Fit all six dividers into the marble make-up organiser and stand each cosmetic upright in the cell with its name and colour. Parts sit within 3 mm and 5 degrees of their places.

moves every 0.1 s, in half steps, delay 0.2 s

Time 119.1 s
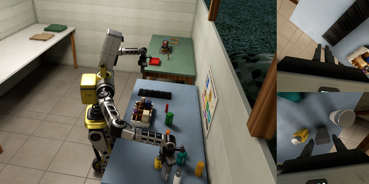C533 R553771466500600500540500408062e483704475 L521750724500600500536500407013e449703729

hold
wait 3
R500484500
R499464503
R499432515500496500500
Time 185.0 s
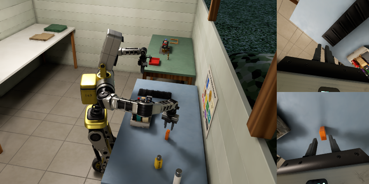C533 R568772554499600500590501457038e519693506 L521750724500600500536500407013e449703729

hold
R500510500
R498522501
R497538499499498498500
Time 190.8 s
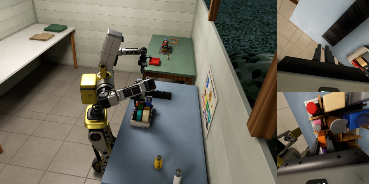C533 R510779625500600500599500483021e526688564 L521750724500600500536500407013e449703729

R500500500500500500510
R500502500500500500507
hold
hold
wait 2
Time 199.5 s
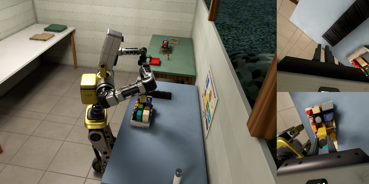C533 R521741623500600500599500484026e525677551 L521750724500600500536500407013e449703729

R499500503
hold
hold
hold
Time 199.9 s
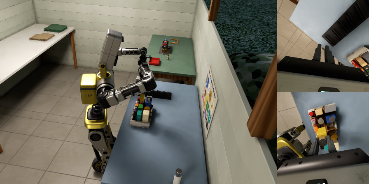C533 R520741624500600500599500485026e525677552 L521750724500600500536500407013e449703729

hold
R501512497
R501530497498500501500
R501558497
R500578500
R498586501
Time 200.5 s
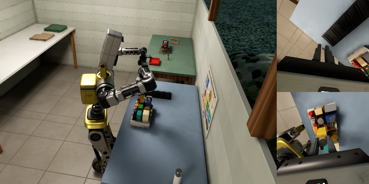C533 R520746624499600500599501485026e526681553 L521750724500600500536500407013e449703729

R498582501
R500572500
R499562498
R500546500
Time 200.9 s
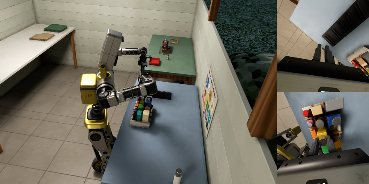C533 R520764623499600499599501485026e529689555 L521750724500600500536500407013e449703729

R500528500
R500512500
hold
hold
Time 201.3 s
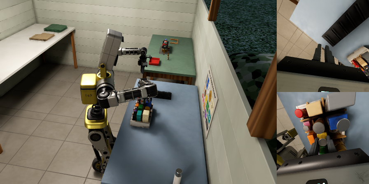C533 R520773623499600500599501485026e529693556 L521750724500600500536500407013e449703729

R500500500
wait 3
R500500500500500500510
R500502500500500500507
hold
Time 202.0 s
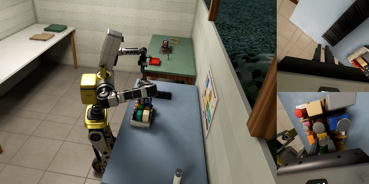C533 R520773623500600500599500485031e529693556 L521750724500600500536500407013e449703729

R500502500
hold
hold
R500498500
R500486500
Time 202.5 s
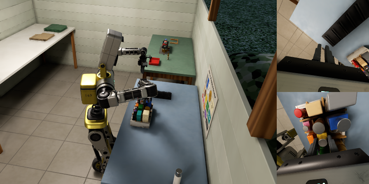C533 R520773623500600500599500485033e529693556 L521750724500600500536500407013e449703729

R502472499
R502448495
R504426486500500500519
R513428459498500501500
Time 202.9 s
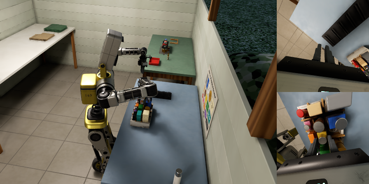C533 R520767623499600500599500485033e529690555 L521750724500600500536500407013e449703729

R521446427494500502500
R529470401494500502500
R533488389494500502500
R536496384492500501500
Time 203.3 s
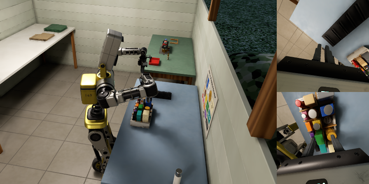C533 R525755609499600497599501484052e528684540 L521750724500600500536500407013e449703729

R535498382492500501500e475498403
R535500382492500501500e468498407
R535500382492500501500
R536500384492500501500
